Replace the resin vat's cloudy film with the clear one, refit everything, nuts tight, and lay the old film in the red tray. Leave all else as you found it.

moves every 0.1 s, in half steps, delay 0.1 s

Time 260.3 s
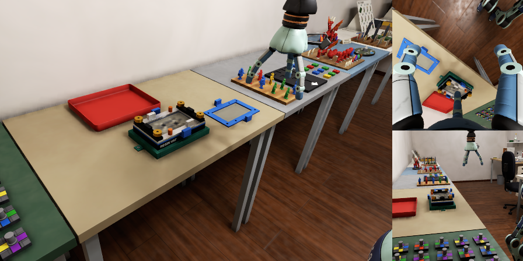C534 R566573421500600499442500418142t500418647i571541647m429541647e597470350

hold
B504500499
B513501495
B525502489
B538502484
B549502480
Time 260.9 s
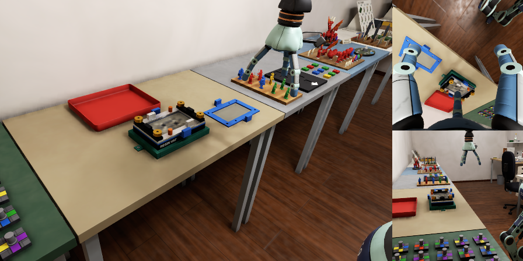C534 R561572427500600500440500420142t500418647i571541647m429541647e590470356

B556503477
B560503475
B563503474
B562503474
B559502476
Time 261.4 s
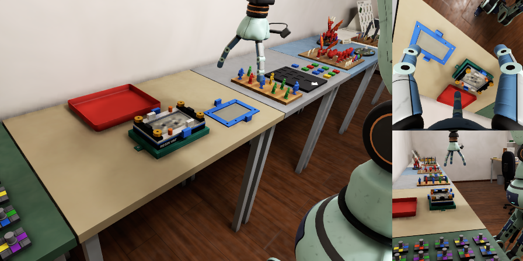C534 R545573448500600499433500426142t500418647i571541647m429541647e571470372

B552502479
B544502482
B533502486
B521501491
B509500496
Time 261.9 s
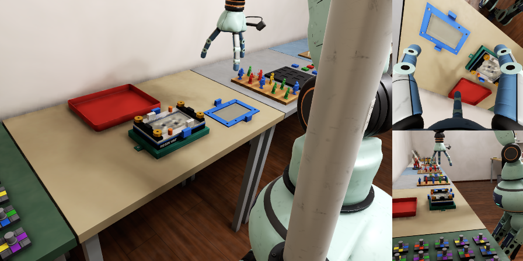C534 R534573467501600499428500431142t500418647i571541647m429541647e553470391

hold
hold
hold
hold
hold
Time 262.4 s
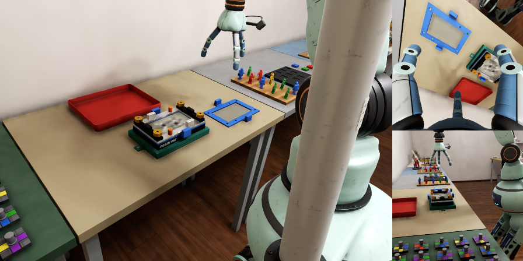C534 R534573468500600499428500431142t500418647i571541647m429541647e552470392

hold
hold
R485506484500510500500t500511500i491495500m509495500
R468512464500522500500t500512500i490494500m510494500
R452518443500534500500t500510499i491495499m509495499
R440522430500542500500t500507499i491495499m509495499
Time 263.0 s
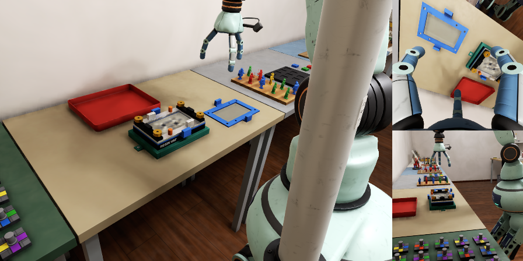C534 R531574464500600499422500437130t500427647i563536647m437536647e551469390

R431524422500548500500t500506500i490494500m510495500
R430526421499550501500t500506500i496497500m504497500
R432526421499548501500t500506500i495497500m505497500
R430526418499550501500t500507500
R430526418499550501500t500505501i486492500m514492500
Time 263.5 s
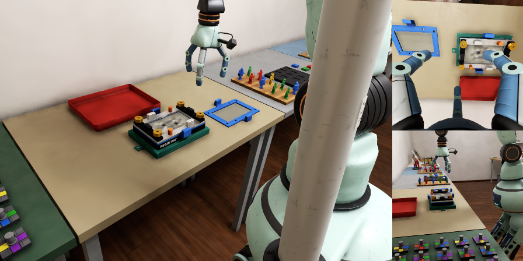C534 R513581443501600500403501476107t500438646i553530647m447530647e547466382

R430526421499550501500t500501500i499500500m501499500
R431524422499550501500t500503500i494497500m506497500
R436524425499546501500t500500499i505503500m495503500
R447520440499538501500
R462514457499528501500t500499500
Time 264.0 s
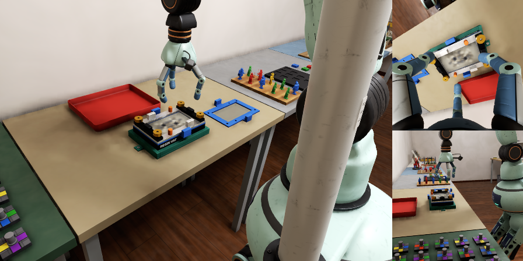C534 R494588421501600500403501522092t500443647i546526647m454526647e541466377

R479508476499516501500
hold
hold
hold
hold
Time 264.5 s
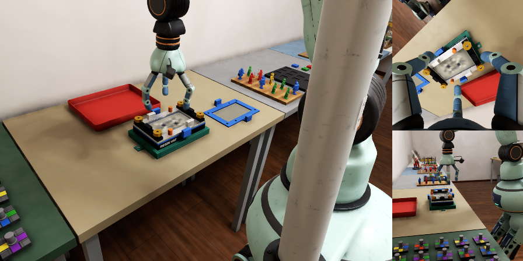C534 R489590415501600499406501535099t500442646i550529647m450529647e539467377

hold
hold
R497506497500530500500t500514500i490494500m510494500
R496512496500560500500
R495514494500568500500t500511500i490494500m510494500
R495514494500570500500t500511500i490494500m510494500
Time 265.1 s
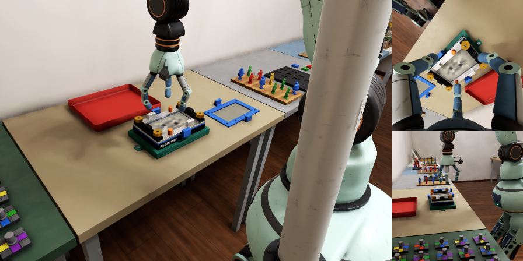C534 R488591415501600499416501555081t500453647i543525647m457525647e538467377

R495514494500570500500t500511500i490494500m510494500
R495514494500570500500t500512500i489494500m511494500
R495514494500570500500t500512500i489494500m511494500
R496514496500572500500t500505500i489494500m511494500
R496514496500572500500t500505500i495497500m505497500
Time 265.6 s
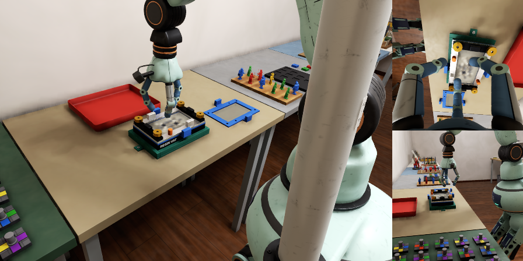C534 R487595413501600499469501595047t500470647i528516647m472516647e535469378

R495512494500570500500t500501499i499499499m501499499
R495512494500570500500t500511497i489493495m511494495
R496514493500572500500t500501500i498499500m502499500
R496514493500570500500t500510496i486492494m514492494
R496514496500570500500t500497501i503502502m497502502
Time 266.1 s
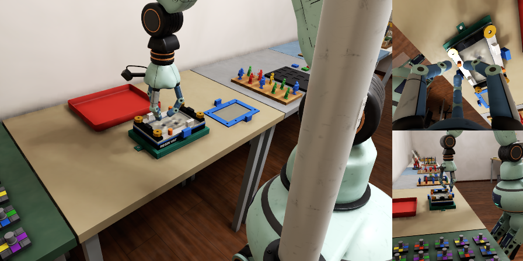C534 R486599412501600499536500593025t500479645i517510645m482510645e533470379

R496514496500572500500
R495514494500572500500
R495514494500572500500t500498501
R496514493500570500500
R496514493500570500500
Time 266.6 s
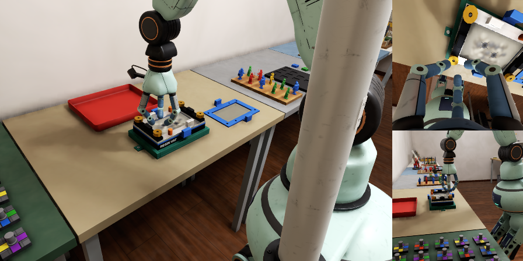C534 R484602410501600499587500549031t500476646i520511646m480512646e530472380

R496514496500570500500
R496514496500570500500
R495512494500566500500
R496508496500540500500
hold
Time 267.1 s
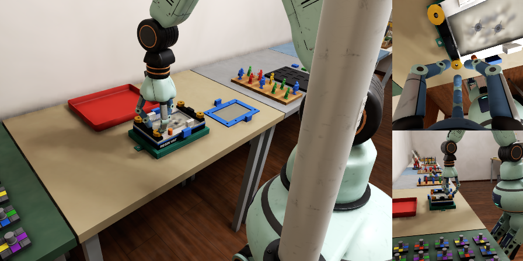C534 R483606408501600499599499486031t500476646i520512646m480512646e527474381

hold
hold
hold
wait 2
R500512500500512500500t500502499i497498499m503498499
R499522499500520500500t500507498i491495497m508495497
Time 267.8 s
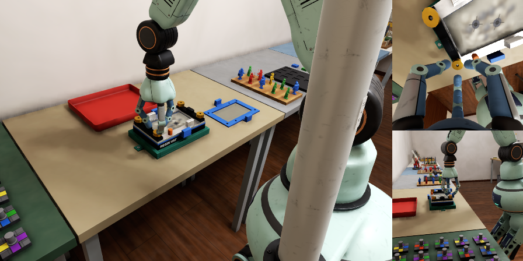C534 R483607408500600499598499479031t500476646i520511646m480512646e527474381

R499524499500514500500t500502500i496498499m503498499
R500522500t500499501i503502501m497501501
R501514499i505503502m495503502
Ri504503502m496502502
Ri502501501m499501501
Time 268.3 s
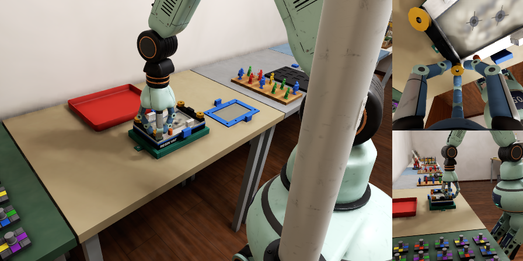C534 R483612408501600499596499471029t500478646i519511646m481511646e524476383

hold
Ri500500499
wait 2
R499500501500498500500t500505500i496498500m505497499
Ri497498500
R500500500500498500500t500505500i497498500m505497500
R500500500500496500500t500500501i496498500m501499500
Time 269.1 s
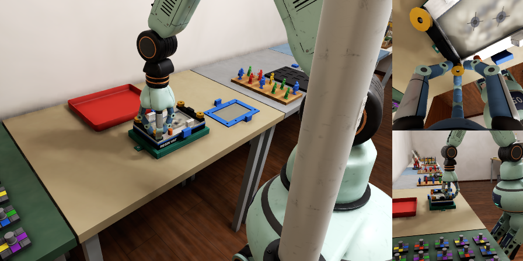C534 R483612408500600499596499471023t500481647i518510646m483510647e524476383

R500500500500496500500t500502499i498499499m503498499
R500502500500490500500t500508496i492495496m509495495
R500502500500448500500t500513494i486492493m515492492
R500500500500406500500t500513494i485491492m516491491
R500498500500386500500
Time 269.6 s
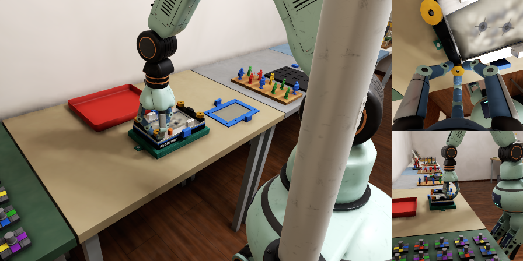C534 R483612408501600499600499500020t500483646i516510646m484509646e524476383

R500498500500384500500
R500500500501382501500
R500500500501384501500i487491492
R500498500500384500500
R500498500500382500500
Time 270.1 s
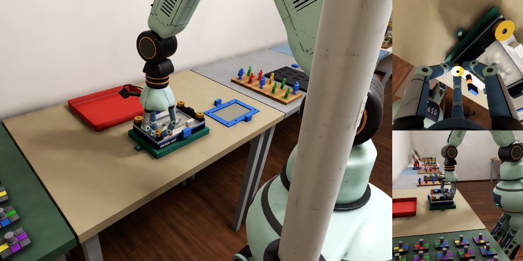C534 R483612408501600500544500590020t500483646i516509646m484508646e524476383

R500500500500386500500
R500498500500384500500
R500498500500382500500
R500500500500384500500
R500498500500384500500
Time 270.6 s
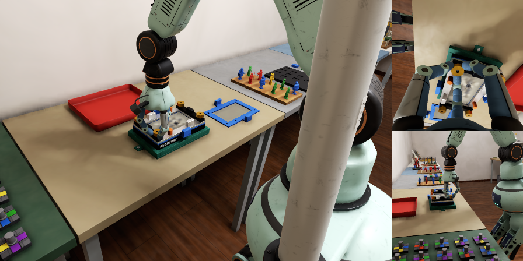C534 R483612408501600499439501579020t500483646i515509646m484508646e524476383

R499498501500384500500
R499500501500382500500
R499498501500384500500
R499498501500382500500
R499498501499384501500i487492493m517493491
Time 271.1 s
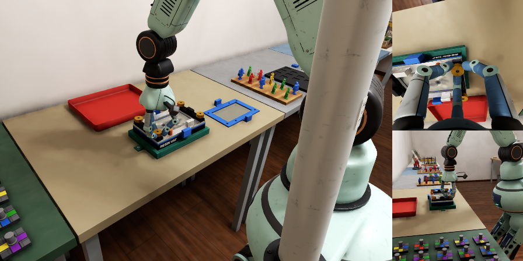C534 R483612408501600499402501481020t500483646i516509646m484508646e524476383

R500498500499382501500
R500498500501384501500
R499498499501384501500
R499498499500384500500
R500498500500384500500
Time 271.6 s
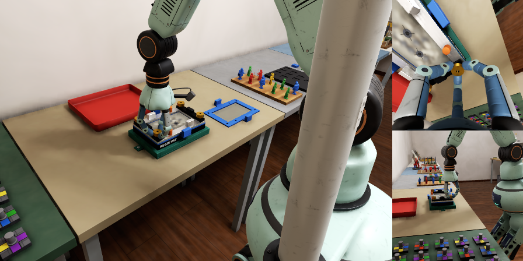C534 R483612408500600499473499404020t500483646i516509646m485509646e524476383

R500498500500382500500
R500498500500382500500
R500498500500390500500m515491491
R501498499500434500500
R501498499500476500500
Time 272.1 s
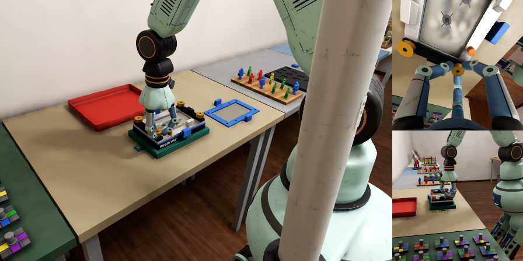C534 R483612408501600499570499428020t500483646i516509646m485509646e524476383

hold
hold
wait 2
R500498500500502500500t500506497i493496497m508496496
R500498500500512500500t500501500i499500500m501500500
R500498500500552500500t500498500i502501500m498501500
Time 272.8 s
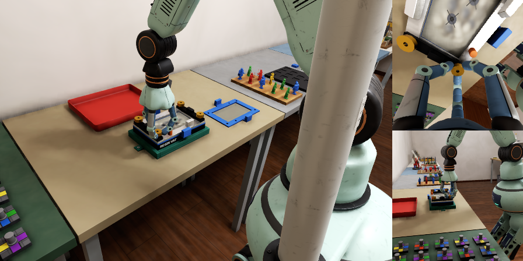C534 R483612408501600499573499431020t500483646i516509646m484509646e524476383

R500498500500594500500t500496500i503502500m497502500
R500500500500612500500
R500500500500616500500i501501500
R500500500500618500500t500498500m498500500
R500500500500620500500i501500500m499500500
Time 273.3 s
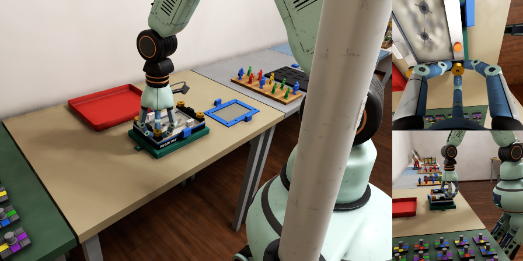C534 R483612408501600499499499400028t500478647i519511646m481511646e524476383

R500500500500618500500
R500500500500616500500m499501500
R500500500499618499500
R500500500499620499500
R500500500500616500500
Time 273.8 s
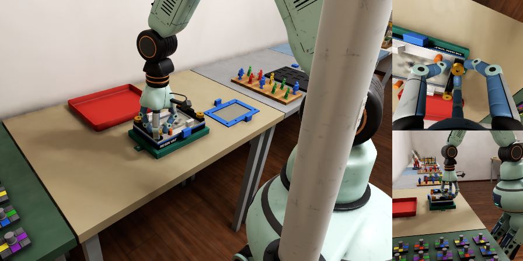C534 R483612408501600499409500458030t500477647i520511646m480512646e524476383

R500500500500618500500
R500500500500618500500
R500500500500616500500
R500500500500620500500
R500500500500618500500
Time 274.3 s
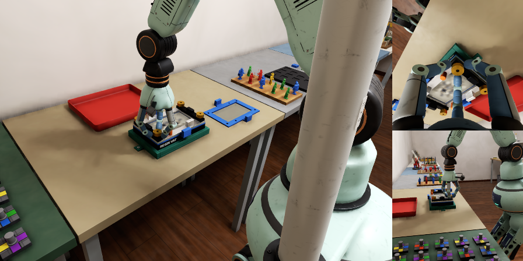C534 R483612408501600500422501563030t500477647i520511646m480512646e524476383

R500500500500618500500
R500500500500618500500
R500500500500618500500
R500500500500618500500
R500500500500618500500i501501500
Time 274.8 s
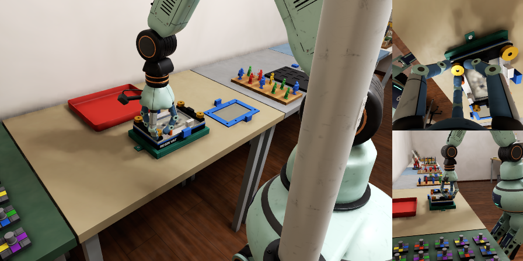C534 R483611408501600499524500597030t500477647i520511646m480512646e524476383

R500500500500618500500
R500500500500618500500
R500500500500618500500
R500500500500618500500
R500500500500610500500
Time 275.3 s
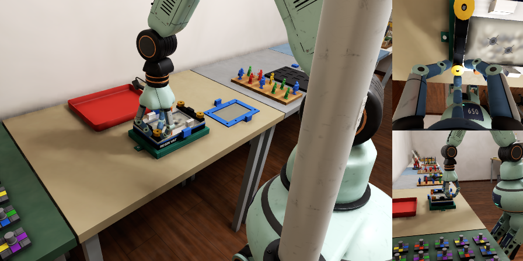C534 R483611408501600499598499521031t500477647i521511646m480512646e524476383

R500500500500568500500
R500500500500524500500
hold
hold
R500502500500498500500t500505500i496498500m504498500
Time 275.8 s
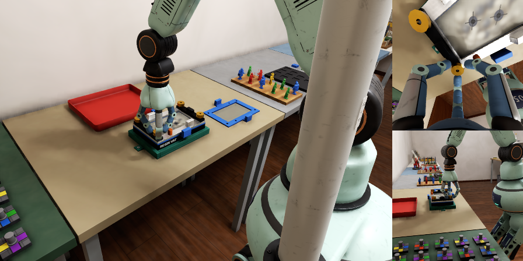C534 R483611408501600499595499468031t500477647i521511646m480512646e524476383

R499502499500496500500
R499502499500496500500t500505500m504498500
R500500500500496500500t500505500i496498500m504498500
Rt500500499i500501500m504497500
R500500500500490500500t500504498i496498498m504497498
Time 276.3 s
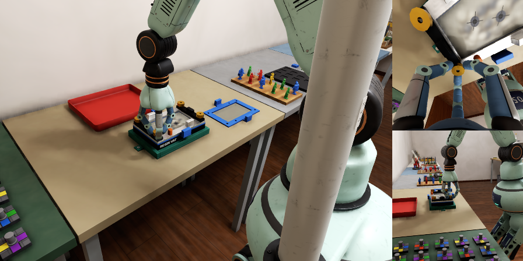C534 R483612408501600499596499471023t500482647i517510647m483510647e524476383

R500502500500448500500t500508496i491495495m509495495
R500500500500404500500i491494496
R500500500500386500500t500508497i491493496m510495495
R500500500500386500500t500509496i491492495m511495494
R500500500501382501500i489492494m513494493
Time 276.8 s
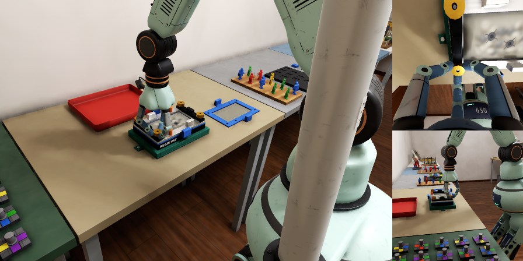C534 R483612408501600499595499530020t500483646i516510646m484509646e524476383

R499500501501382501500t500510495i489491493
R499498501500382500500i489491494
R499498501500384500500m513493493
R499500501500382500500
R499498501500382500500
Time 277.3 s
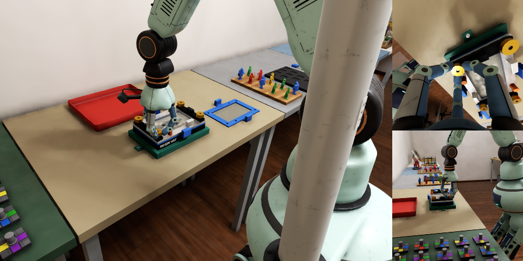C534 R483612408501600500515500599020t500483646i515510646m484509646e524476383

R499498501500382500500
R499500499500382500500
R499498499500382500500
R500498500500384500500
R500498500500382500500
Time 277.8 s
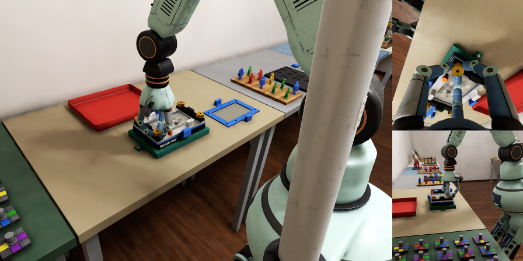C534 R483612408501600500412501547020t500483646i515510646m484509646e524476383

R499498499500382500500i490490494
R499500499500384500500
R500498500500384500500
R500498500500384500500
R500500500500384500500
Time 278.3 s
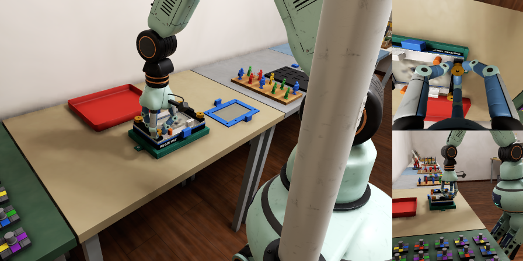C534 R483612408501600499413500450020t500482646i516509646m485509646e524476383

R501498499500382500500
R501498499500380500500
R500498500500384500500
R500498500500384500500
R500498500500384500500
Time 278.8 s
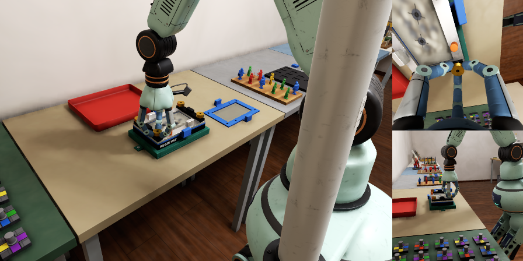C534 R483612408501600499507499400020t500483646i516509646m485509646e524476383

R500498500500390500500
R500498500500430500500
hold
hold
hold
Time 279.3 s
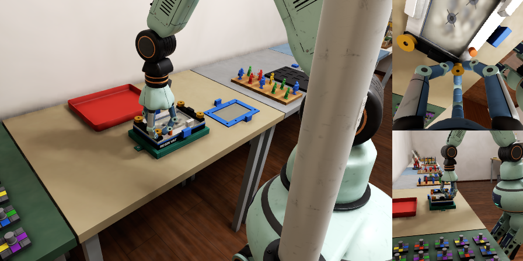C534 R483612408501600499573499431020t500483646i516509646m485509646e524476383

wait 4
R500496500t500505498i495495497m506496497
R500496500499510501500t500499500i499500500m501500500
R501496501500552500500t500498500i502501500m498501500
R501498501500594500500t500497500i503502500m497502500
R500500500500612500500
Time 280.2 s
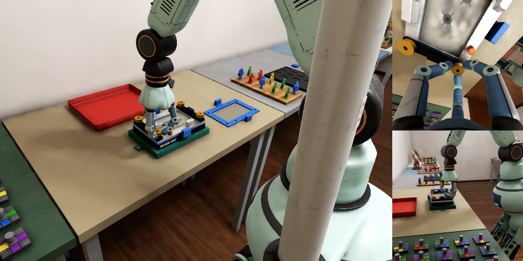C534 R483611408501600499560499420023t500481646i517509646m483511647e524476383

R500500500500616500500i501501500
R500500500500616500500t500498500m499500500
R500500500500618500500i500501500m499500500
R500500500500618500500m498500500
R499500499500618500500t500499500i501501500
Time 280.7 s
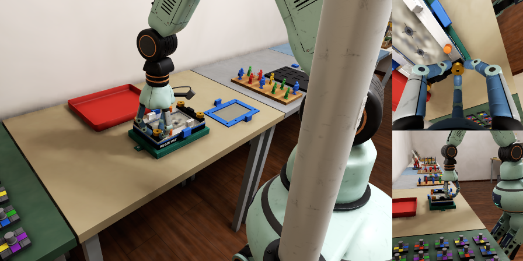C534 R483611408500600499456500410029t500478646i519511646m481511646e525476383

R499500499499620499500
R500500500499618499500
R501500501500616500500
R500500500500616500500
R500500500500618500500
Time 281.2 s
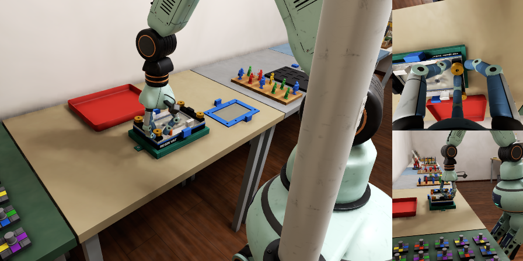C534 R483611408501600499400501500031t500477646i520512646m480511646e524476383

R500500500500616500500
R500500500500616500500
R500500500500620500500
R500500500500618500500
R500500500500618500500
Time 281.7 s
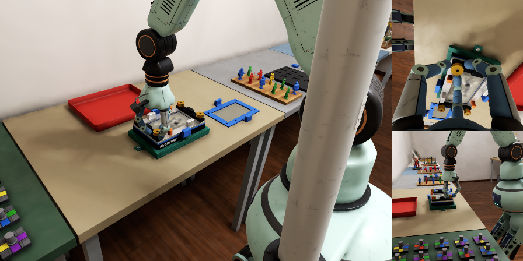C534 R483611408501600500457501590031t500477646i520512646m480511646e524476383

R500500500500618500500
R500500500500616500500
R500500500500618500500
R500500500500618500500
R501500499500620500500
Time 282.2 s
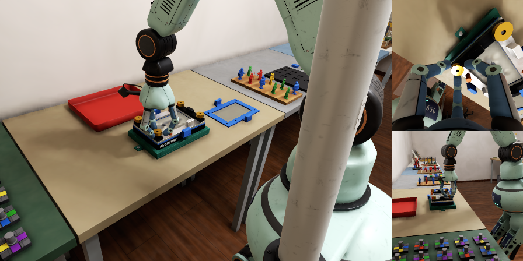C534 R483611408501600499562500579031t500477646i520512646m480511646e524476383

R501500499500618500500
R500500500500616500500
R499500501500608500500
R500500500500566500500
R500500500500522500500
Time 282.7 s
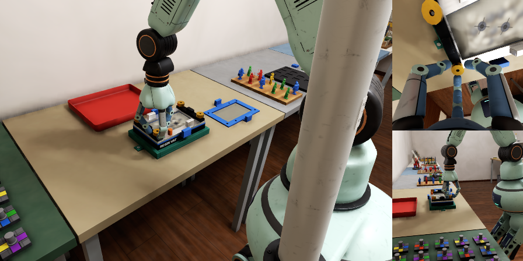C534 R483611408501600499598499480031t500477646i520512646m480511646e524476383

hold
hold
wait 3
R500502500
hold
hold
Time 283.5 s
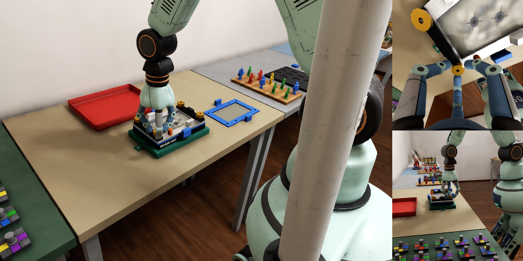C534 R483611408501600499596499470031t500477646i520512646m480511646e524476383

hold
Rt500504500i497498500m504498500
R500502500500498500500
R500502500500496500500t500504500i496498500m504498500
Rt500504500i496498500m504498500
R500500500500496500500t500499500i496498500m504498500
